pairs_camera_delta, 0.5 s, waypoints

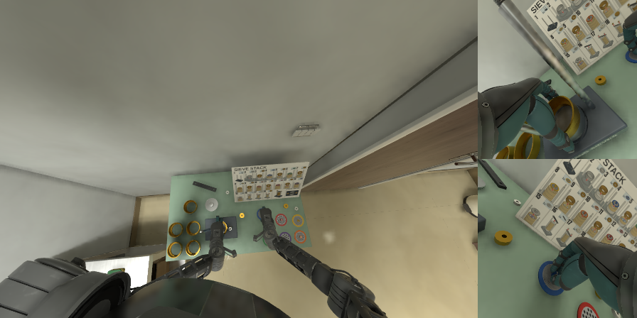R 148 345 989, 6 28 96, -8 -95 29, 5, tips 15 37 124, 24 55 125, 7 59 125, -10 40 61. L -107 395 901, -8 35 93, 9 93 -35, 92, tips 15 6 125, 24 -100 126, 6 -100 125, -10 -41 63. Base. Head 14 69. Camera 1847, 0 -36 -93

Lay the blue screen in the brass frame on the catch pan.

R: position x=+0 y=-3 z=-7 grip=-5 thumb thumb_x=+1 thumb_y=+12 thumb_z=-4 index index_x=-1 index_y=-5 index_z=-2 middle middle_x=+0 middle_y=-7 middle_z=-3 ring ring_x=+0 ring_y=+1 ring_z=-4 | L: position x=+1 y=-5 z=-29 grip=-1 thumb thumb_x=+0 thumb_y=+0 thumb_z=+0 index index_x=+0 index_y=+0 index_z=+0 middle middle_x=+0 middle_y=+0 middle_z=+0 ring ring_x=+0 ring_y=+0 ring_z=+3 | base forward=+0 left=+0 turn_left=+0.0
